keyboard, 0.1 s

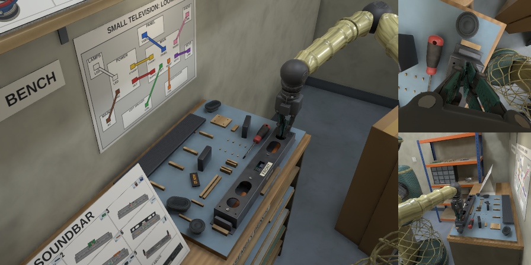R 300 809 1028, 0 100 -1, 87 0 -50, 8. Base. Camera 897, 0 62 78, 100 1 0

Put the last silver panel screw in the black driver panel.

> z15
